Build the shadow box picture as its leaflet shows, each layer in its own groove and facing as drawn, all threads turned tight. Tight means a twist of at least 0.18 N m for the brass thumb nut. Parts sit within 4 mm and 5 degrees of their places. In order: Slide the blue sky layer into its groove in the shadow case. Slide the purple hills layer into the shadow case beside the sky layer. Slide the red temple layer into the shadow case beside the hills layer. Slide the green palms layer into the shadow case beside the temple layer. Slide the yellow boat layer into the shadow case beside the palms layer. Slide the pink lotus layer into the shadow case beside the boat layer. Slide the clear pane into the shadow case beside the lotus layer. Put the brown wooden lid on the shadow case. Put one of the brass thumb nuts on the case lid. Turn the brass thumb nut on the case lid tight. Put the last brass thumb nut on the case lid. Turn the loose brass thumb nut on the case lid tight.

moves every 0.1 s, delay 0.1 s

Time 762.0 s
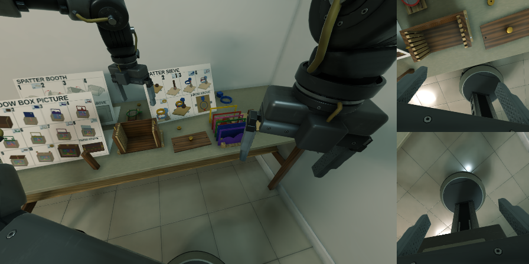C545 R533557285500600500596500473110e595483265 L443576365500600500596500473110e403498317 E515544

hold
E510498
E534494
E561490
E576487
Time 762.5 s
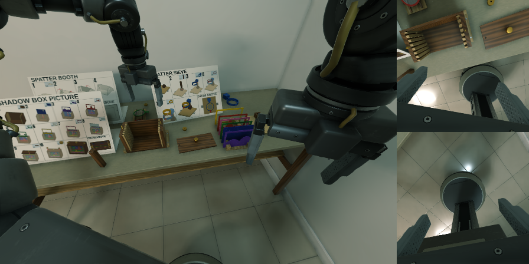C544 R537557282500600500594500466110e597483258 L454576369500600500594500466110e411498324 E520543

E567489
hold
hold
hold
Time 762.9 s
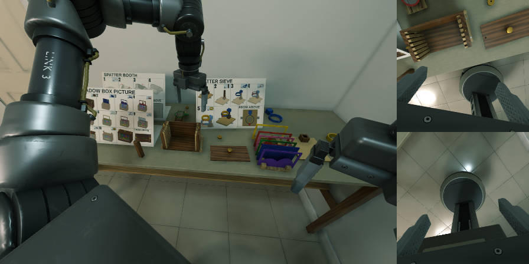C541 R550558270500600500583500444110e602484232 L490577375500600500582500443110e437499342 E534540

hold
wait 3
R500499500 L500499500
R500496500e500496500 L500496500e500496500
R500490500e500490500 L500490500e500490500
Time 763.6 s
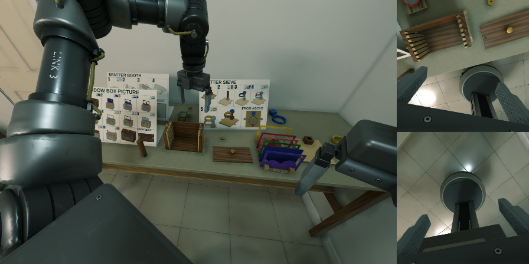C541 R550558269500600500581500442110e602484229 L494577375500600500581500442110e440499343 E536540

R500485499e500484500 L500484499e500484500
R500480499e500481500 L500480499e500481500
R500475499e499478498 L500475500e501478499
R500475500e499478498 L500475500e501477498
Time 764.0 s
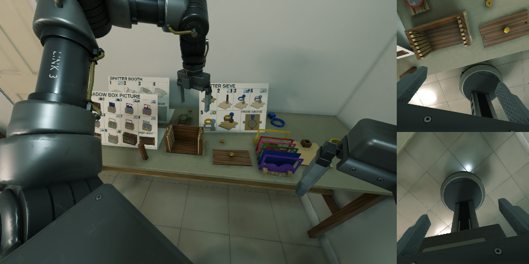C541 R550558269500600500581500442110e602485229 L494576375500600500581500442110e440500343 E536540

R500478500e499479499 L500477500e500478499
R500480500e500479500 L500479500e500480500
R500479500e500479500 L500480500e500480501
R500479500e500479500 L500480500e500479500
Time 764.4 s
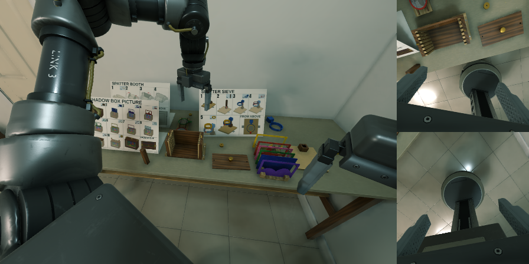C541 R550557269500600500581500442110e601484228 L494575375500600500581500442110e440499343 E536540

R500480500e500480501 L500480500e500480500
R500480500e500480501 L500479500e500480500
R500481500e500480501 L500481500e500480501
R500480500e500479500 L500480500e500479500
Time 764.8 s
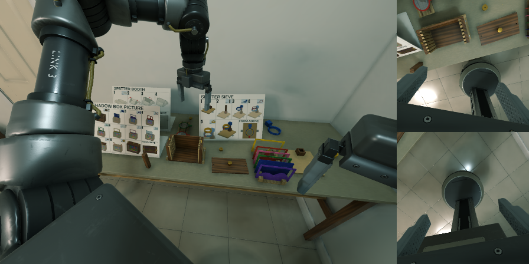C541 R550557269500600500581500442110e601484228 L493575375500600500581500442110e440499343 E536540

R500480500e500480500 L500480500e500480500
R500479500e500480500 L500479499e500480500
R500480499e500480500 L500480499e500480500
R500480499e500480500 L500480500e500480500
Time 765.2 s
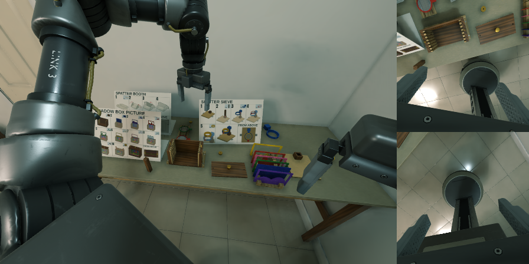C541 R550557269500600500581500442110e601484228 L493575375500600500581500442110e440499343 E536540

R500480500e500480501 L500480500e500480500
R500480500e500480501 L500480500e500480500
R500480500e500480500 L500480500e500480500
R500483500e501481501 L500483500e500482501
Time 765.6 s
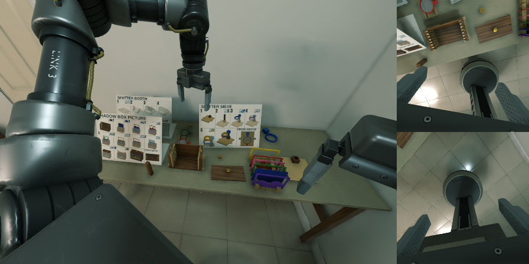C541 R550557269500600500581500442110e601484228 L493575375500600500581500442110e440499343 E536540

R500488500e502484503 L500488500e499485503
R500494500e501491503 L500494500e499491502
hold
hold
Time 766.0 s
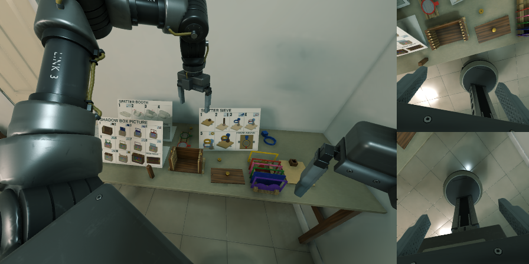C541 R550559269500600500581500442110e602484230 L494577375500600500581500442110e440499344 E536540

hold
hold
hold
B502500497
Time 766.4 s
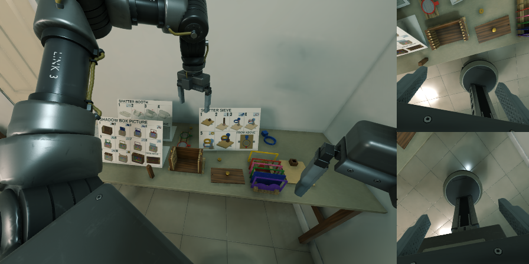C541 R550559269500600500581500442110e602484229 L493577375500600500581500442110e440499343 E536540

B506500488
B511500477
L504500501 B516499465
R504501501 B521499455
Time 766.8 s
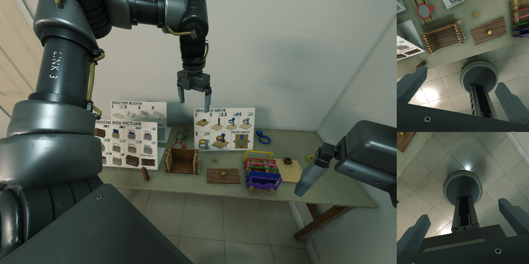C541 R551558269501600500581500442110e602484230 L494577375500600500581500442110e439499342 E536540

L505500500 B526499446
R503500499 B530498439
L502500500 B533498431
B534498428
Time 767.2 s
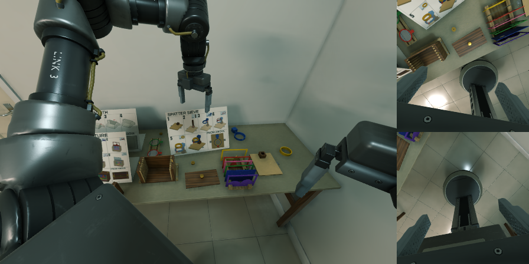C541 R551558269500600500581500442110e601484231 L494577375500600500581500442110e436499340 E536540

B535497426
B537497422
L502499499 B536497426
B535497428
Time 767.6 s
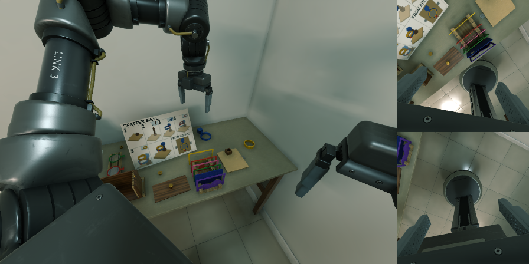C541 R551558269500600500581500442110e600484230 L494577375500600500581500442110e436499340 E536540

B534498430
B530498439
L498499498 B527498444
B523498452
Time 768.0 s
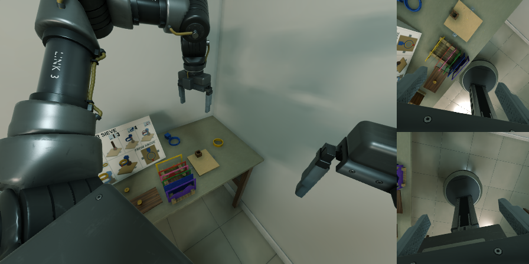C541 R550559269500600500581500442110e600484230 L494577375500600500581500442110e436499340 E536540

B518499462
L498499499 B513499474
L496499499 B508499484
R496499500 L495499499 B503499494
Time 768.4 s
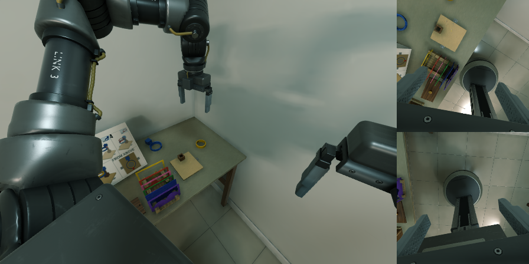C541 R550559269500600500581500442110e601484229 L494577375500600500581500442110e439499342 E536540

R497499500 B500499506
B499499516
B499499527
L499500500 B500499537
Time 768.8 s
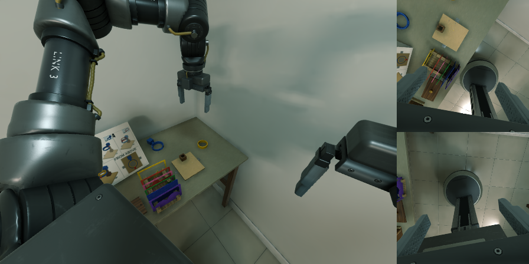C541 R550558269500600500581500442110e602484228 L494577375500600500581500442110e441499344 E536540

B500499547
R499500501 B500499555
B500499561
L497500500 B501499568
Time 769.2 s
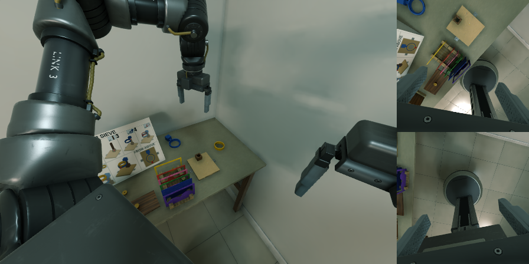C541 R550558269500600500581500442110e601484229 L493577375500600500581500442110e439499343 E536540

B501499574
R499500500 B500499576
B500499577
B501499578
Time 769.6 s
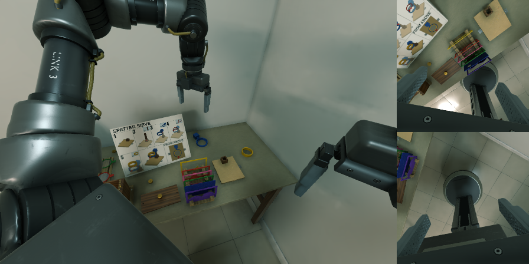C541 R550559269500600500581500442110e602484226 L493577375500600500581500442110e443499345 E536540

B501499576
L500499499 B500499575
B500499570
B501499563
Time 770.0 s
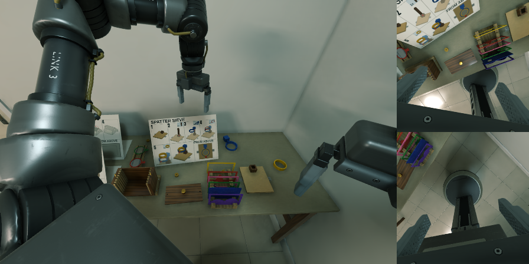C541 R550559269500600500581500442110e602484226 L493577375500600500581500442110e443499344 E536540

B501499558
L502500499 B501499550
B501499541
B501499532
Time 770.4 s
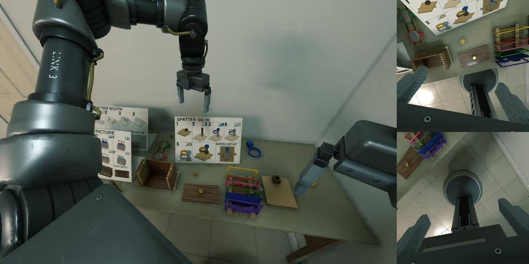C541 R550558269500600500581500442110e602484228 L493577375500600500581500442110e442499344 E536540

B501499521
R501500499 L502499499 B501499510
R502500499 L503499499
hold
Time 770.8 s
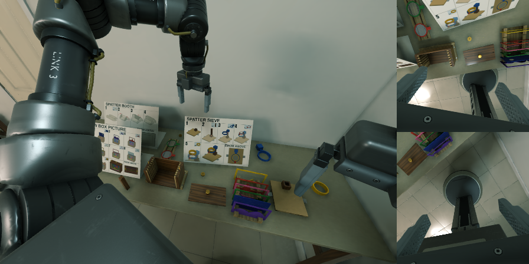C541 R550558269500600500581500442110e602484229 L494577375500600500581500442110e440499343 E536540

hold
hold
hold
L508512492500506500460 B500500500
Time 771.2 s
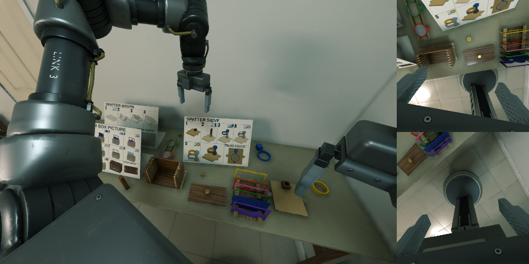C541 R550559269500600500581500442110e601484229 L494577375500600500581500442110e440499343 E536540

L518525483500512500460
L527536475500517500460
L533543471500520500460
L535546469500522500460e528525516
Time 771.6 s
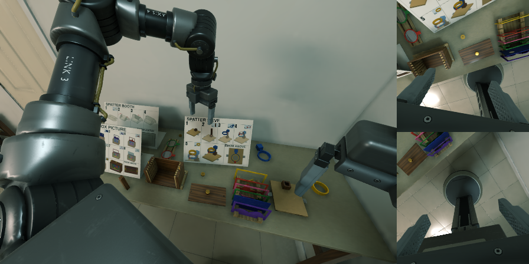C541 R550558269500600500581500442110e602484229 L501587369500600500571500430086e444503346 E536540

L536547467500523500460e534526515
L535547468500523499463e538523510
L535548468500523499500
L534547467500522499500
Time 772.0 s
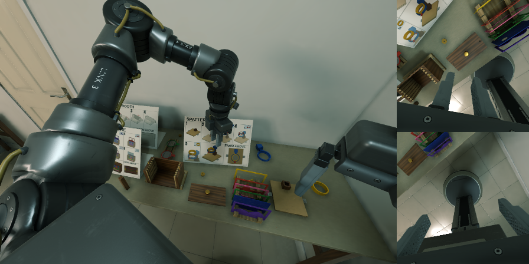C541 R550558269500600500581500442110e602484229 L517610353500600500540500408021e459513352 E536540

L535547467500523500500
L535547468500523500500
L535547468500522500500e549530493
L534547468500522499500e549530488
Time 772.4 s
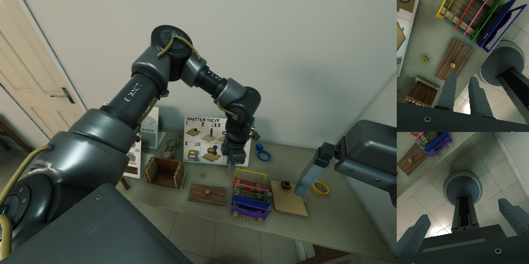C541 R550558269500600500581500442110e601484229 L532630339499600500507500400020e479525352 E536540

L533545469500522499500e546530485
L527535475500518499500
L519525483500512500500
L509513491500506500500
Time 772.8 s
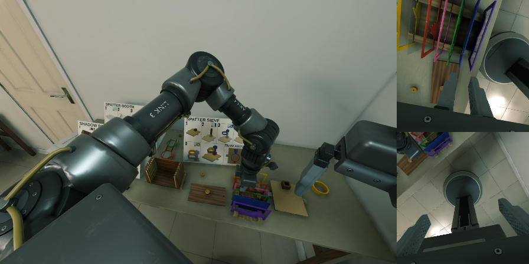C541 R550559269500600500581500442110e601484230 L545648327500600500478500402020e499538346 E536540

L502504498
hold
hold
hold
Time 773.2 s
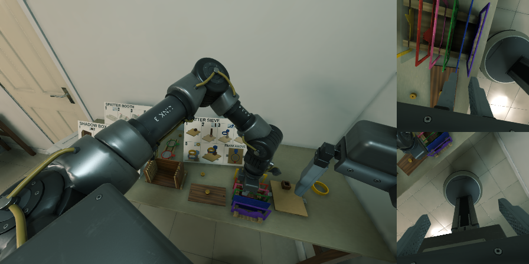C541 R550558269500600500581500442110e602484229 L547650326500600500475500403020e503541345 E536540

hold
L503512502
L506527504
L507536505e505535501
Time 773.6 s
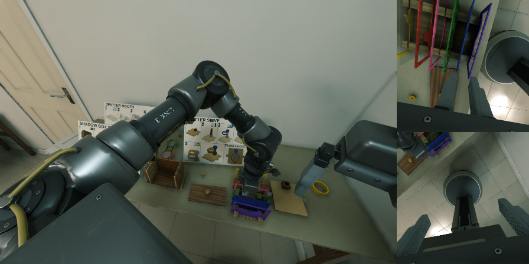C541 R550558269500600500581500442110e602484230 L547653327500600500475500403020e503543345 E536540

L507538505e505538500
L504531503
L502520501500501499480
L500510499
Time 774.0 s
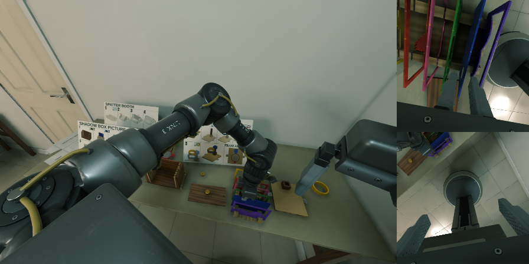C541 R550558269500600500581500442110e601484229 L550668328500600500475500403020e506557344 E536540

L499503499
hold
L500498500
L500490500
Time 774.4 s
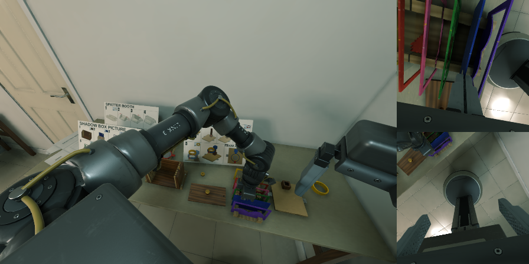C541 R550558269500600500581500442110e602484229 L550669328500600500474500403001e506559344 E536540

L500479500
L500467500
L500457500
L500449500e493459500
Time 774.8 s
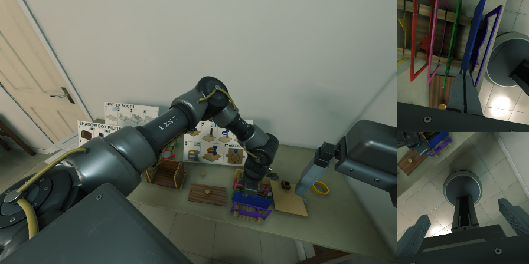C541 R550558269500600500581500442110e601484229 L550658328501600500474500403001e504553345 E536540

L500446500
L500454500
L500468500
L500484500
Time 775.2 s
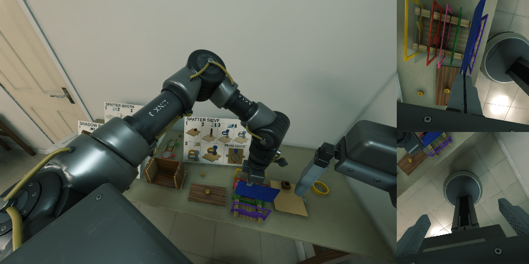C541 R550558269500600500581500442110e602484230 L550638328501600500474500403001e500537345 E536540

L500495500
L500500500
hold
L498500500500501500500
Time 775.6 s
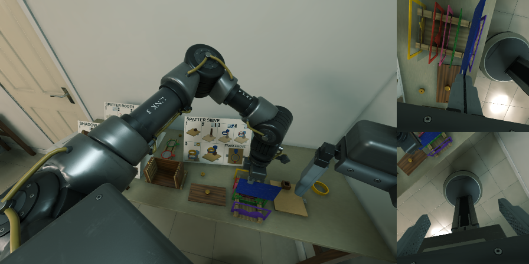C541 R550558269500600500581500442110e602484229 L550635328500600500474500403001e499534345 E536540

L491497504500509500500
L481494511500519500500
L468494519500532500500e473484511
L457495524500542500500e465482513
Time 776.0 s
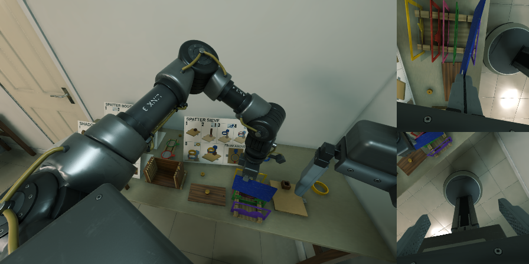C541 R550558269500600500581500442110e601484230 L544634331500600500455500411001e495532347 E536540

L454496525500546500500e458491517
L454497526500547500500e452498519
L455498528500547500500e449505519
L457498530500548500500e449510517
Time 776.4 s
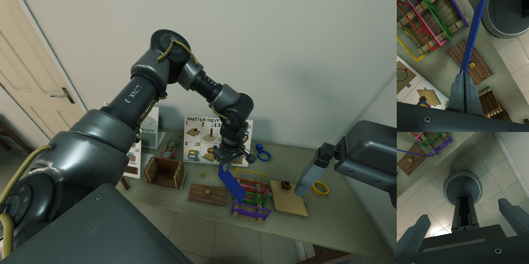C541 R550558269500600500581500442110e602484229 L525632343500600500409500459001e478528354 E536540

L458498531500547501500e451509513
L457497532500548501500e449510510
L455497531500548500500e449507506
L454497528500547500500e449509503
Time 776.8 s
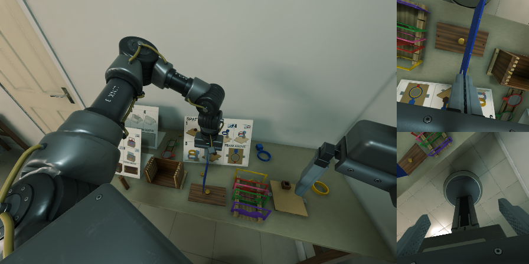C541 R550558269500600500581500442110e602484229 L506631356500600499404500528001e455532360 E536540

L452497526501547500500e448508500
L451498523501548500500e451504496
L451498520500548500500e452504493
L451499518500547500500e453509491
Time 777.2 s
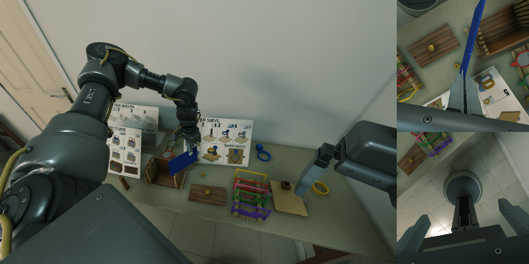C541 R550559269500600500581500442110e602484229 L485631367500600500445500584001e433535360 E536540

L451502519500547501500
L455505519500545501500
L467509515500534500500
L481512510500521500500
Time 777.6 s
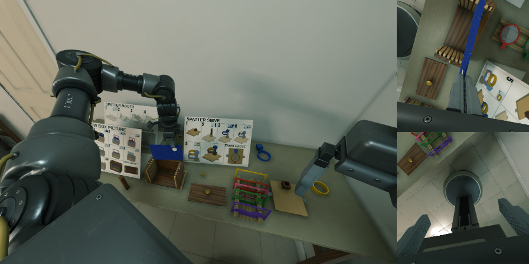C541 R550558269500600500581500442110e602484229 L465632375500600500508500600001e415538356 E536540

L492508505500510501500
hold
hold
hold
